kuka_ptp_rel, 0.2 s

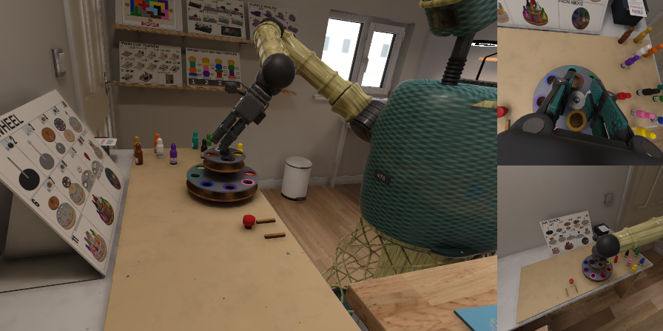R joints 133 40 62 126 -97 -80 -78, 671 -141 1053, 53 -20 -82, -35 -94 1, 30. Torso joints 536. Camera 882 577 1282, -36 -86 -38, -93 35 9

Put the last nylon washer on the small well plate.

PTP_REL {A1 -0.22, A2 -0.16, A3 -0.33, A4 0.21, A5 -0.41, A6 0.25, A7 0.46}
GRIP(23.6)
